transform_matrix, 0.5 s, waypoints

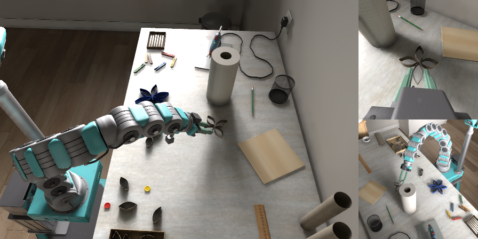R 647 171 75, 60 36 -72, 51 -86 -1, 26. Camera 568 -393 895, -3 59 -81, 100 5 0
matrix: 0.621 0.507 0.598 0.647 0.359 -0.862 0.358 0.171 0.697 -0.008 -0.717 0.075; gripper: 0.026

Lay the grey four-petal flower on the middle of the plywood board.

matrix: 0.688 0.307 0.657 0.742 0.219 -0.952 0.215 0.130 0.692 -0.005 -0.722 0.093; gripper: 0.022
